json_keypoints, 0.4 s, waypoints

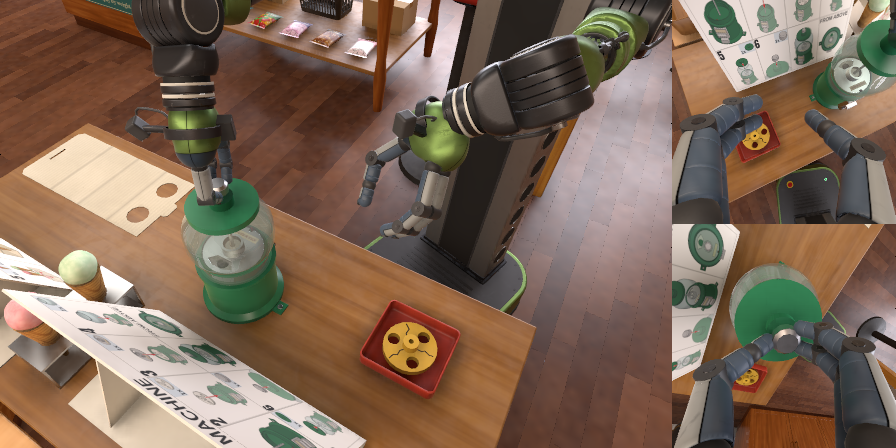R 673 -31 1045, -12 -13 -99, -64 -75 17, 18, tips 0 -17 143, 12 18 145, -12 17 145. L 556 178 1073, 61 -12 -79, -19 -98 0, 44, tips 0 31 145, 12 -30 147, -12 -30 147. Base. Camera 873 438 1502, -45 -49 -75, -74 67 0
{"right": {"points": [687.4, -15.5, 1163.4, 685.3, -16.3, 1041.9, 661.1, -44.8, 1048.4], "thumb": [0.0, -17.5, 142.9], "index": [11.5, 18.3, 145.2], "middle": [-11.5, 16.8, 145.2]}, "left": {"points": [483.2, 191.9, 1167.0, 549.9, 146.5, 1072.6, 562.0, 209.2, 1072.6], "thumb": [0.0, 30.7, 145.2], "index": [11.5, -30.2, 146.9], "middle": [-11.5, -30.2, 147.0]}, "base": [0.0, 0.0, 0.000]}

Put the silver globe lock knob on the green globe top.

{"right": {"points": [693.1, -23.0, 1167.6, 685.1, -26.1, 1047.3, 664.4, -35.6, 1051.2], "thumb": [0.0, 10.2, 129.4], "index": [11.5, -9.2, 131.5], "middle": [-11.5, -7.4, 133.9]}, "left": {"points": [483.1, 191.9, 1167.0, 549.8, 146.4, 1072.7, 561.9, 209.3, 1072.7], "thumb": [0.0, 31.1, 145.2], "index": [11.5, -29.9, 146.9], "middle": [-11.5, -30.1, 147.1]}}
